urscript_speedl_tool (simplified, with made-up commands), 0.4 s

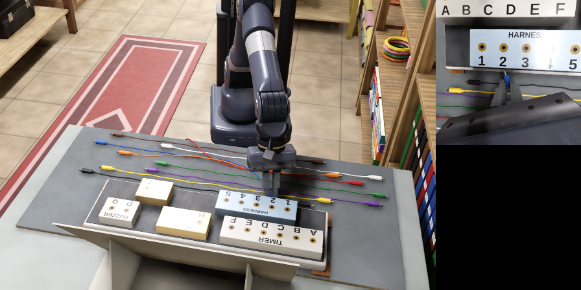R 136 854 839, 3 96 -29, -99 0 -13, 11. Base. Camera 1022, 0 64 77, 100 -1 0

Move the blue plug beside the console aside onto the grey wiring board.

speedl(in_tool([-0.032, -0.056, -0.095, 0.09, -0.13, -0.57]), a=5)
rq_move(255)
set_base([0.000, 0.000, 0.000])
